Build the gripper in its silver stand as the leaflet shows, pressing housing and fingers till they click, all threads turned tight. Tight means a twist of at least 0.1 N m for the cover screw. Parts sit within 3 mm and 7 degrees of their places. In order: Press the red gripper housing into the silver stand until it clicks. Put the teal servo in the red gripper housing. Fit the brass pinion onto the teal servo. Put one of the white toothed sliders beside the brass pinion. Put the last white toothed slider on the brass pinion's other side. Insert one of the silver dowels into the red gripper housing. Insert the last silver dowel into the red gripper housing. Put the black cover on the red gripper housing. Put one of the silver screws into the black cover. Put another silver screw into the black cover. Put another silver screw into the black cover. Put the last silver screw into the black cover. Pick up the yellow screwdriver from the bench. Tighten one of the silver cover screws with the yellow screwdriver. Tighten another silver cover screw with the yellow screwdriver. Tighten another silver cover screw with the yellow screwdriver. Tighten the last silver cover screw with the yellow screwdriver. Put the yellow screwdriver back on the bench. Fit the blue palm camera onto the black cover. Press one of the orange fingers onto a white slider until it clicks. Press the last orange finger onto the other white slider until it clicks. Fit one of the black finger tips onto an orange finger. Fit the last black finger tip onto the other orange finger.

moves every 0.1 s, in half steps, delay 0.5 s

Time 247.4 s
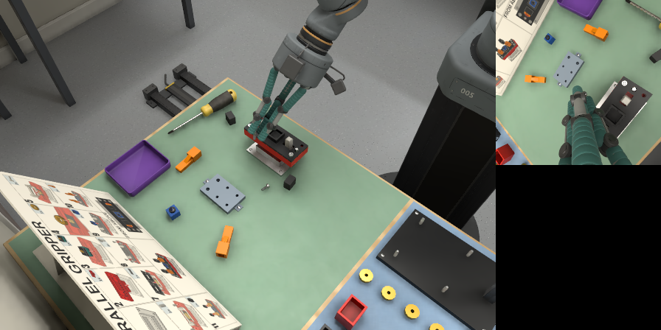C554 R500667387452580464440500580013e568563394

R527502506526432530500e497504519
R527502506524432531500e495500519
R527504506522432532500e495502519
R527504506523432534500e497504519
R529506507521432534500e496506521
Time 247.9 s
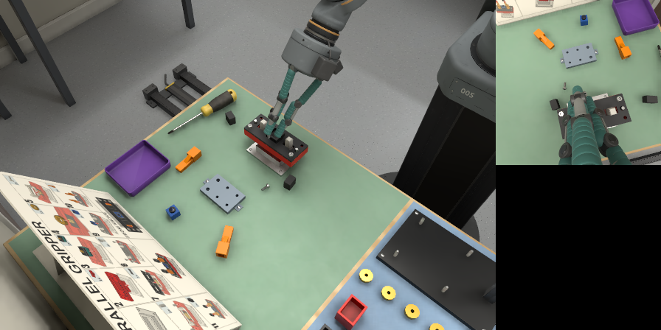C554 R507667389459580456409466524013e567563400

R539512510519434535500e496504528
R544522512516440532500e500510530
R536532509510464519500e494518531
R522538506505488507500e486518528
R509532501e487516516
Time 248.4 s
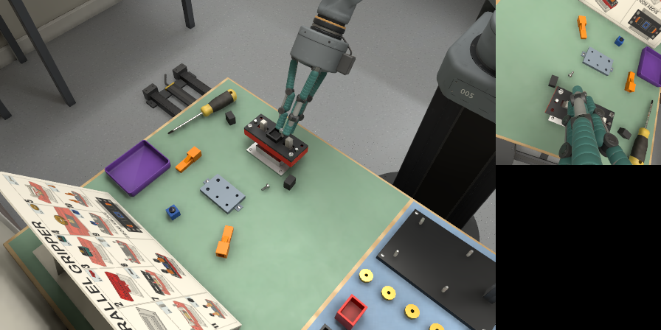C554 R514668391465578449429442460013e567563405

R501520502e492512508
R500508500e496506502
Re498502501
R500500500500500500500
hold
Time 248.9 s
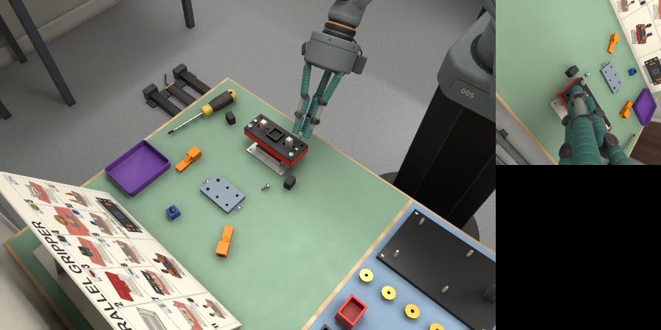C554 R523674393470577444465436431013e565567412

R501500502
R502506504
R504512505499500498500
R504512505
R501508502
R500506500
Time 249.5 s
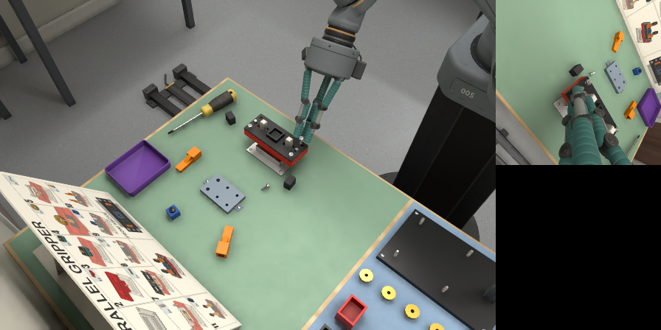C554 R523677393470577444465437431013e564568413

R500506500
R500506500
R498506501
hold
hold
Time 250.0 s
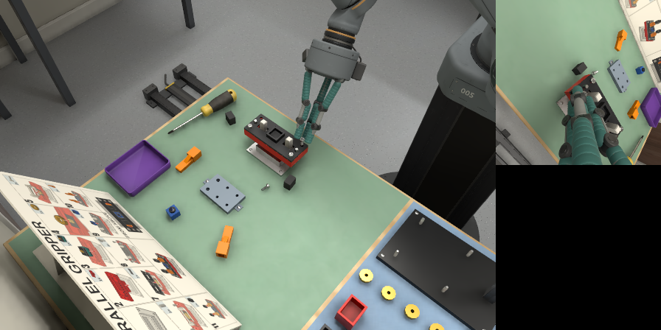C554 R524679394471577444465437431013e563570415

hold
hold
hold
hold
hold
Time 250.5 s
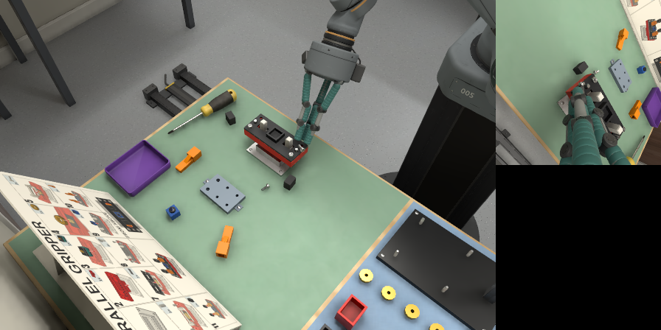C554 R524680394471577444465437431010e563571415

hold
R500494500
R500484500500500500507
R500470500
R500462500500500500509
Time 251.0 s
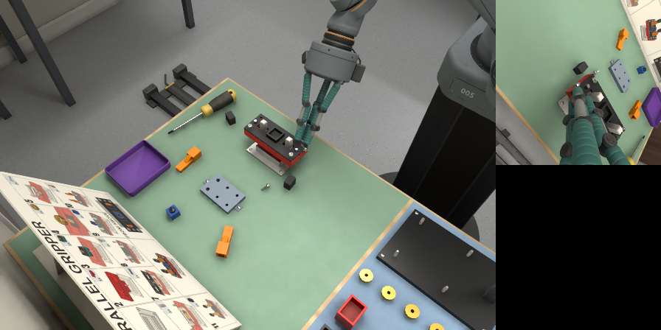C554 R524680394471577444465437431010e563571415

R500466500
R500478500
R500490500
hold
hold
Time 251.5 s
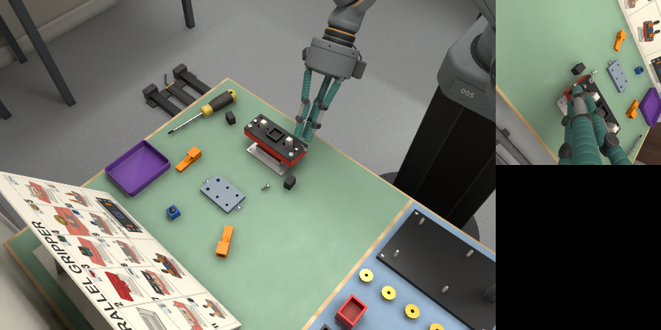C554 R524677394471578444465437431017e564568414

R505494496499502498500
R508488492498508496500
R509490492496528486500
R508496494494548476500
R507500497492560471500
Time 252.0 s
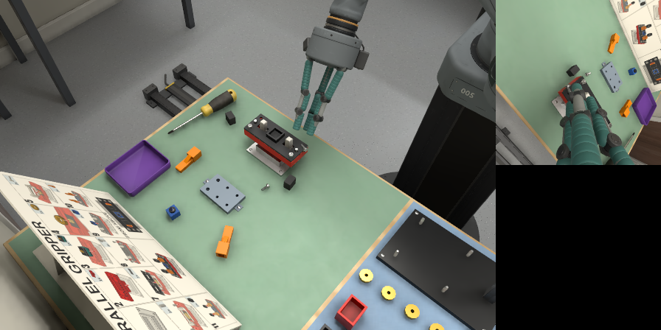C554 R524671394471578444465437431021e565564412

R507502497489568470500
R505504496486570473500e521482474
R506502498485570474500
R506502498485570476500
R504502498484572478500
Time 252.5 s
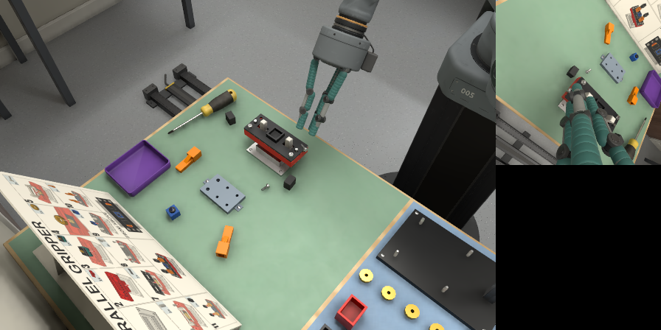C554 R526670392467580450441441445021e568560409

R504502498483572481500
R504502500482572484500
R506502498479572487500
R506502498480572489500
R504502498479572492500
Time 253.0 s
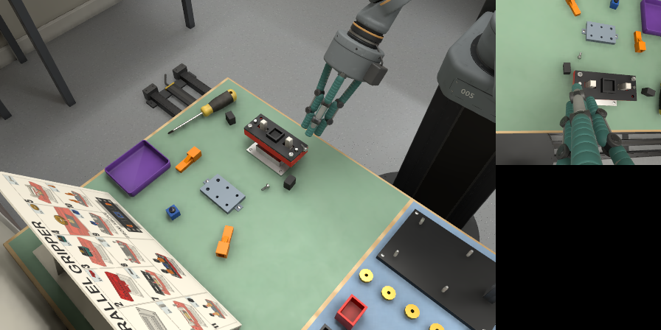C554 R527670392458584465410456503021e573554403

R504502498477574492500e523502466
R504502498476574495500
R506500498476574499500
R506500499477574501500e524506464
R504500500476572504500
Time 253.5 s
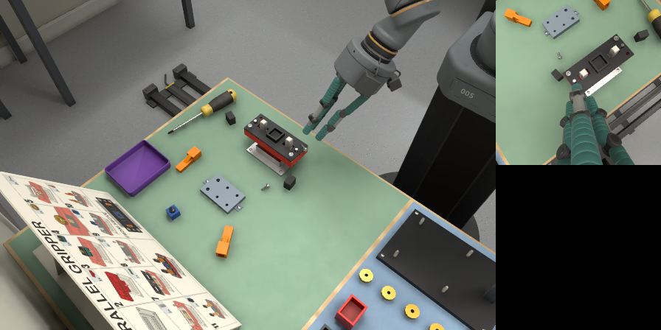C554 R528671391451585481430474567021e576551396

R506500498475572506500e520512465
R504502498473572509500
R504502498472572512500
R504500498473570514500e507512465
R504502498474570515500
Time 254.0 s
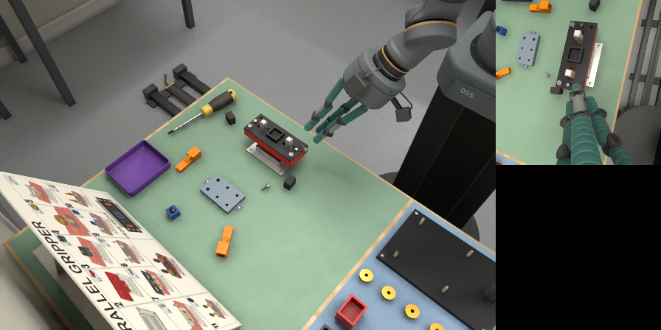C554 R530671391446584497489496599021e582552387

R506500499474570520500e509516459
R506500499473568522500
R506500498472568525500
R504500498470566528500
R504502498471564530500
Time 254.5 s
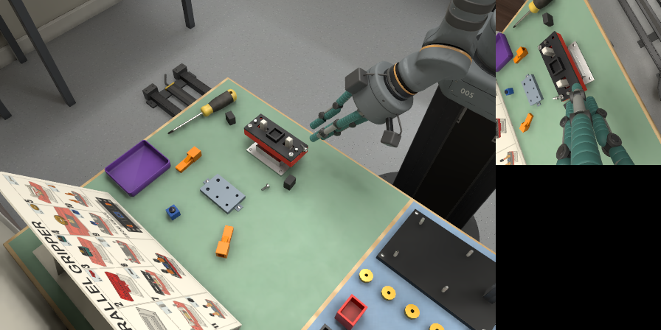C554 R531672390441580514551523583021e585554379

R506500498469564530500
R507500497470564532500
R506500498470562537500
R506502498471560539500
R506500498472558540500
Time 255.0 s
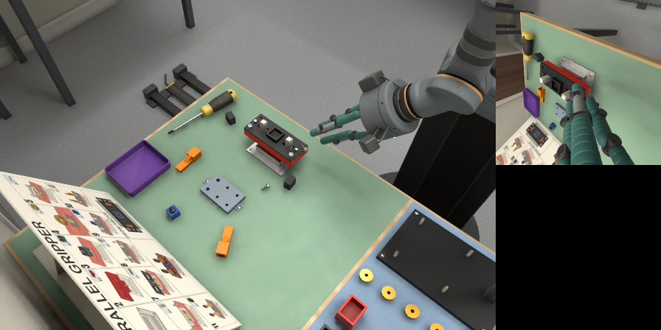C554 R532672390439573531579554528021e586559369

R507500497472556542500
R508502494474552541500
R509502496475546539500
R508502494482532529500
R508504494490520517500
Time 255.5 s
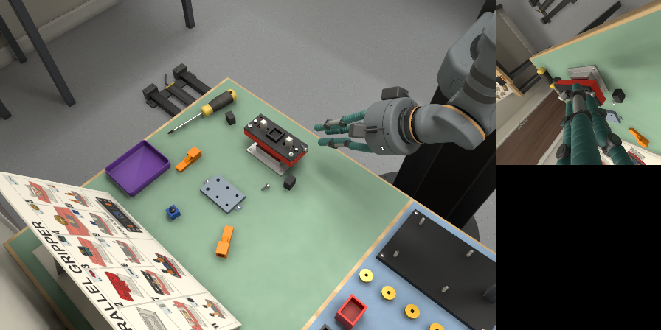C554 R534672389439564546556576467021e588566359

R505502496497508508500
hold
R501500502500500500500
hold
R500500500
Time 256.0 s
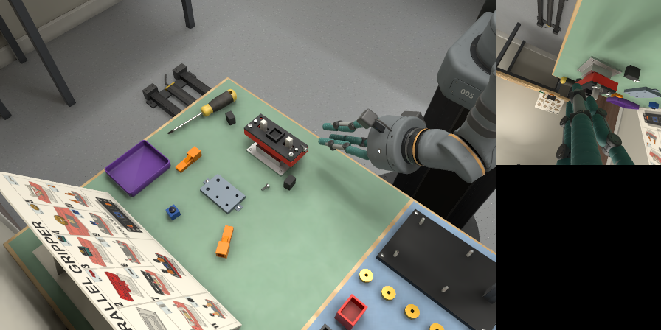C554 R536672388440556557511576437021e591573351

hold
R493502499
R480504500
R462510499500502500500
R445516497501504502500
R447524499
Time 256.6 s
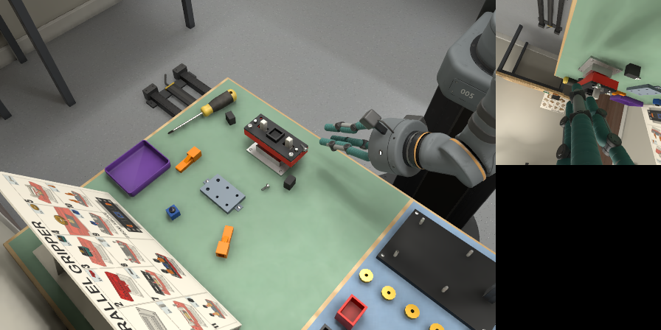C554 R536673388440555558508576436021e591574350

R471528499
R491524499498500501500
R499514498
R499508498
R500504500
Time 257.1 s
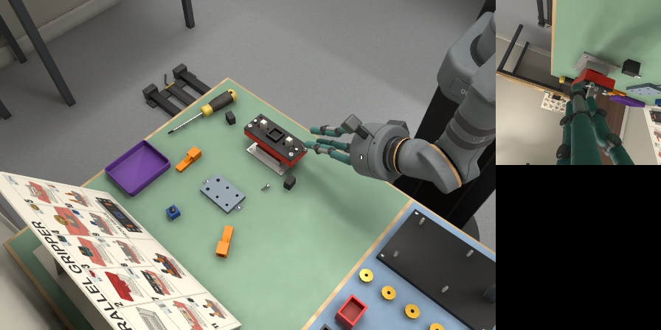C554 R527675387441554560506577436021e586577349

hold
hold
hold
R502500499
R502500499500500500489
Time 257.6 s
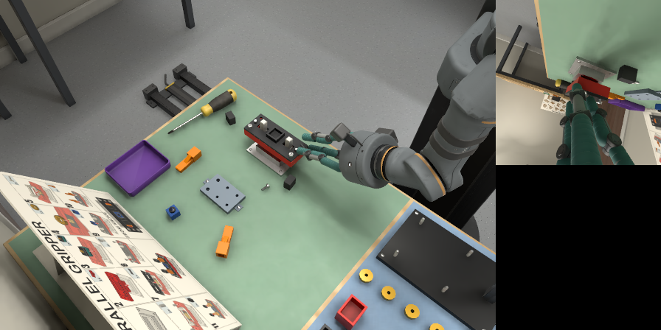C554 R525680387441555560506576436021e582583349

R502500499
hold
hold
hold
hold
R499482503500500500507
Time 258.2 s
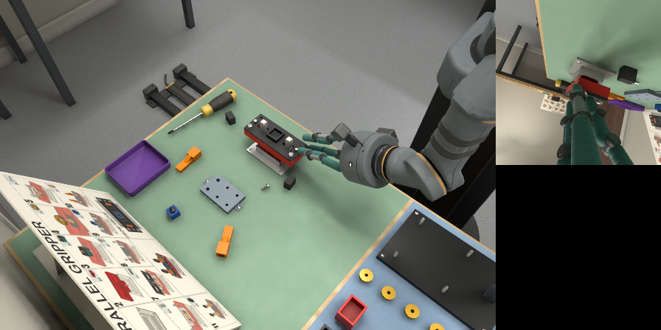C554 R525680387441555559506576435016e582583349

R499466503503496497500
R498470505512478477500
R498484505522460460500
R496494506526448454500
R497496503529444455500
R499498503530444457500
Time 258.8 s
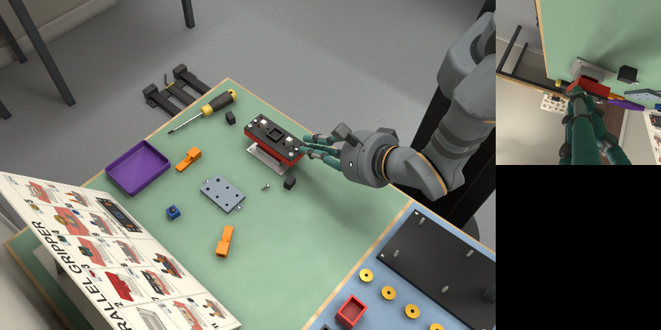C554 R525679387441555559506576436013e582581349

R499498503528442458500
R499500503527440460500
R499500503527440462500
R499500503529438466500
R496500502527436467500
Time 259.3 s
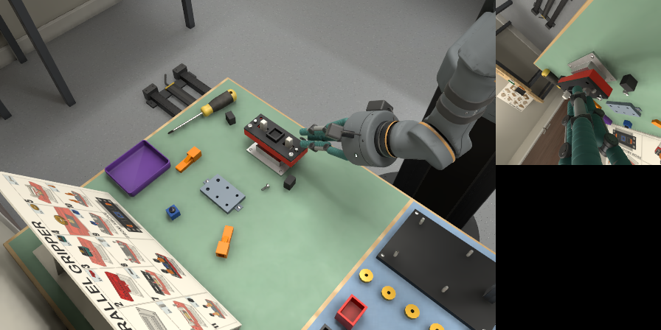C554 R525674388440563549550578462013e582570355

R497500503526434469500
R499498503528434473500
R499498503527432476500e508482540
R499500503527430478500
R497498503526430480500
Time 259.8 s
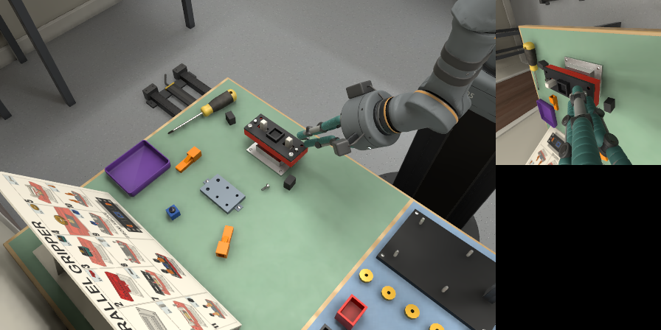C554 R525674389440572535580557519013e579562364

R498500501525430483500
R498500501524430485500
R499500503525428487500
R499498503524426490500
R498500501523426492500
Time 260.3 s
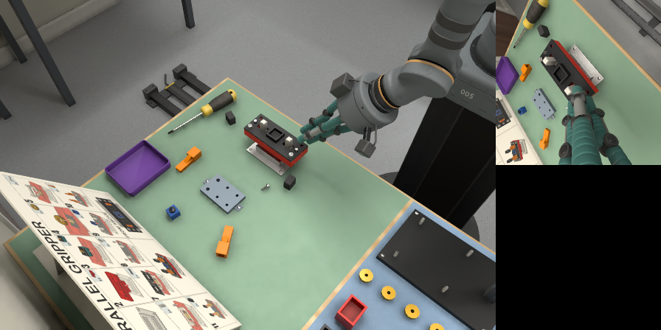C554 R524674389443580518559525577013e579557374

R498500501522426495500
R498500501521426498500
R498500501520426500500
R498500501519426503500
R500500500519424505500
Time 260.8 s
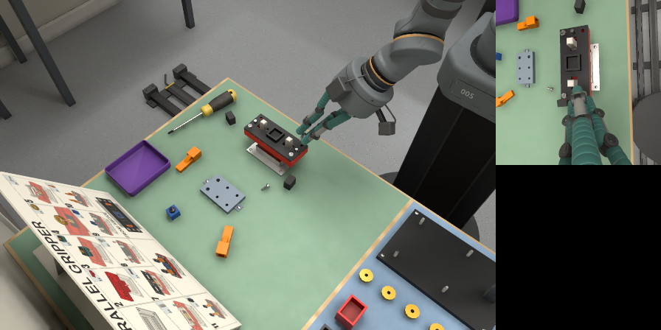C554 R524673390447585501499498600013e579554383

R500500500518424507500
R501500502515426511500
R501500502514426513500
R500500500515426515500e488514527
R501500502514426518500
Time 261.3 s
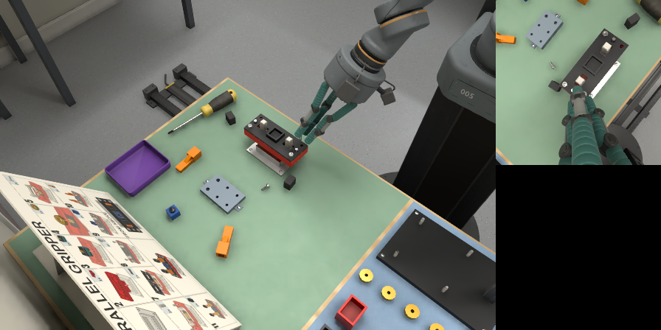C554 R524673391453587484437480575013e574553392

R501500502513428521500
R499500503512428523500
R499500503511428526500
R499500503508430529500
R499504507505436528500
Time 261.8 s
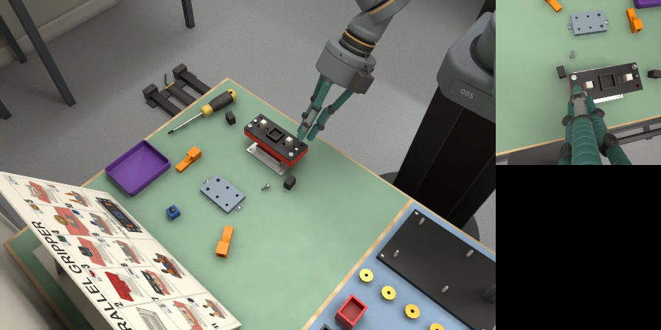C554 R524673391461586467408463513013e569555400

R498510512505444526500e489534526
R499518507503466516500e494528516
R501520502
R500514500
hold
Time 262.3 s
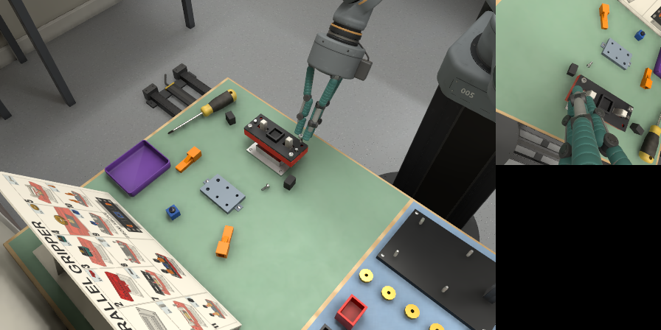C554 R524673392470582452431446451013e565561407

R500500500502500499500
hold
hold
R503504501
R505508502502502499500
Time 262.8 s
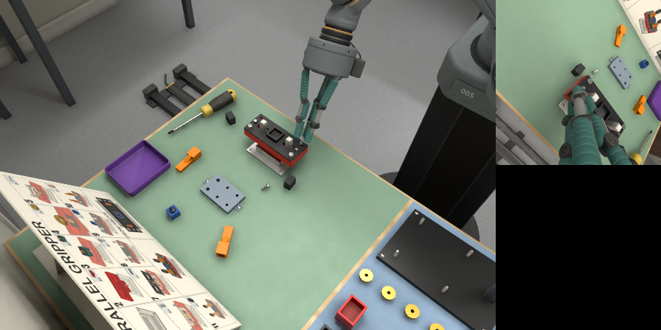C554 R524677393474580445454440435013e563567412

R505508502
R503506501
R500504500
hold
hold
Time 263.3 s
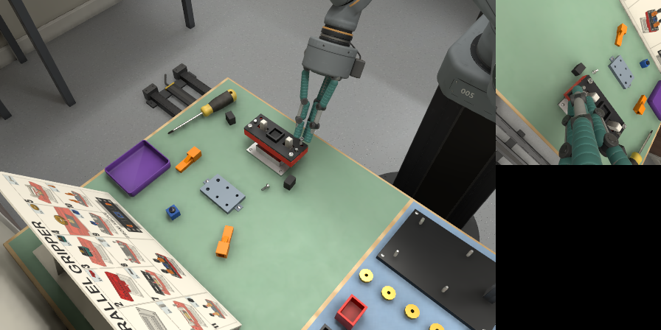C554 R524677393474580446454441434013e563567412

hold
R500502500
R500504500
R500504500
R500504500
